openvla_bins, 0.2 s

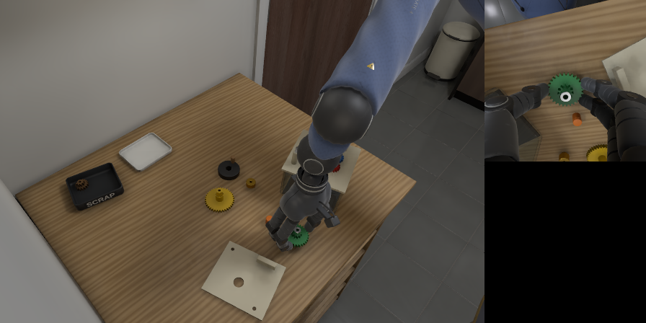R 125 163 828, -4 67 74, -87 35 -36, 48, tips 0 -37 177, 15 33 178, -15 33 178. Base. Camera 754, 3 -67 -74

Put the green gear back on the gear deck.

128 128 128 128 128 128 54 128 133 127 128 128 127 128 127 127 128 128 128
